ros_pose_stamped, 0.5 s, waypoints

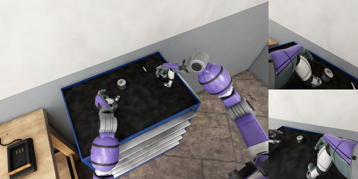R 640 -114 132, -9 51 -86, 100 4 -7, 33, tips 16 14 109, 16 80 110, 6 44 75, -10 40 66. L 714 140 91, 53 -67 -51, -80 -60 -5, 46, tips 15 -5 124, 15 -88 125, 6 -43 75, -10 -40 66. Camera 209 214 840, 52 -22 -82, -44 -90 -4
right_pose: {position: {x: 0.6402, y: -0.1136, z: 0.1320}, orientation: {x: -0.673, y: -0.689, z: -0.158, w: 0.218}}
right_gripper: {position: 0.0329}
right_thumb: {thumb_x: 0.0155, thumb_y: 0.0138, thumb_z: 0.1094}
right_index: {index_x: 0.0157, index_y: 0.0797, index_z: 0.1103}
right_middle: {middle_x: 0.0059, middle_y: 0.0436, middle_z: 0.0746}
right_ring: {ring_x: -0.0099, ring_y: 0.0401, ring_z: 0.0659}
left_pose: {position: {x: 0.7142, y: 0.1405, z: 0.0913}, orientation: {x: 0.771, y: -0.401, z: 0.452, w: 0.202}}
left_gripper: {position: 0.0458}
left_thumb: {thumb_x: 0.0152, thumb_y: -0.0051, thumb_z: 0.1240}
left_index: {index_x: 0.0153, index_y: -0.0884, index_z: 0.1251}
left_middle: {middle_x: 0.0062, middle_y: -0.0434, middle_z: 0.0745}
left_ring: {ring_x: -0.0100, ring_y: -0.0402, ring_z: 0.0663}

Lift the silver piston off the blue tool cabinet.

right_pose: {position: {x: 0.6992, y: -0.0512, z: 0.1343}, orientation: {x: -0.637, y: -0.732, z: -0.126, w: 0.207}}
right_gripper: {position: 0.0331}
right_thumb: {thumb_x: 0.0155, thumb_y: 0.0136, thumb_z: 0.1094}
right_middle: {middle_x: 0.0059, middle_y: 0.0429, middle_z: 0.0740}
right_ring: {ring_x: -0.0106, ring_y: 0.0401, ring_z: 0.0661}
left_pose: {position: {x: 0.7759, y: 0.0811, z: 0.0559}, orientation: {x: 0.769, y: -0.415, z: 0.446, w: 0.194}}
left_gripper: {position: 0.0463}
left_thumb: {thumb_x: 0.0153, thumb_y: -0.0051, thumb_z: 0.1240}
left_index: {index_x: 0.0150, index_y: -0.0891, index_z: 0.1253}
left_middle: {middle_x: 0.0062, middle_y: -0.0435, middle_z: 0.0748}
left_ring: {ring_x: -0.0100, ring_y: -0.0402, ring_z: 0.0664}
